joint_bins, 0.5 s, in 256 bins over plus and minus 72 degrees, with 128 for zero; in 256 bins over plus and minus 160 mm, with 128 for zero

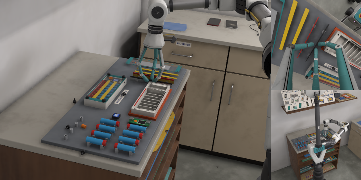R joints 122 67 -123 91 -81 81 108, 538 -399 34, 0 0 -100, -4 100 0, 18, tips 0 -15 199, 13 8 200, -13 8 200. Torso joints 272. Base. Camera 109 1169 757, 27 -86 -43, -94 -33 7

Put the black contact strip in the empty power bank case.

128 128 128 128 128 128 128 0 128 134 128 120 123 128 135 124 128 128 128 128 128
